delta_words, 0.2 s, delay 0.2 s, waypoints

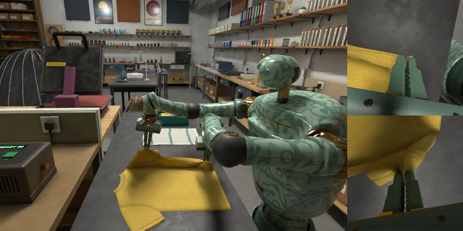R -116 432 843, -11 99 -2, -99 -10 5, 5. L 163 489 830, -1 95 32, 100 0 2, 3. Base. Camera 1349, 1 32 95, 100 -2 0

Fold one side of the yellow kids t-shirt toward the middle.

R right 4 up 11 near 29 ccw 5 tipleft 1 open 2 L up 4 near 16 tipaway 3 cw 1 close 1 B499500500
